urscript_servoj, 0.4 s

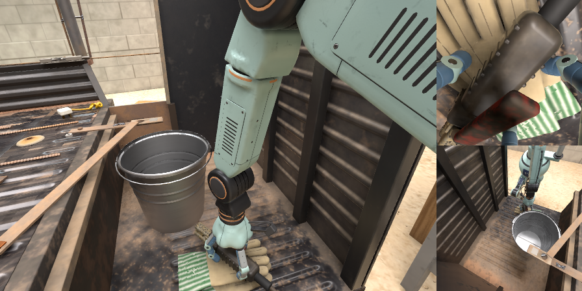R joints -14 44 110 -12 14 -99, 417 118 54, -1 1 -100, -58 82 1, 74, tips 0 -51 147, 36 23 146, -36 22 146. Torso joints 21. Camera 59 235 593, 85 -22 -47, -28 -96 -5
servoj([-0.2491, 0.7597, 1.9182, -0.2172, 0.2426, -1.7339])
rq_move(122)
set_thumb([0.000, -0.051, 0.147])
set_index([0.036, 0.023, 0.146])
set_middle([-0.036, 0.022, 0.146])
set_torso([0.021])

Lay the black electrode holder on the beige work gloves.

servoj([-0.2573, 0.5974, 1.9808, -0.1582, 0.3425, -1.7868])
rq_move(111)
set_thumb([0.000, -0.049, 0.147])
set_index([0.042, 0.024, 0.147])
set_middle([-0.042, 0.024, 0.146])
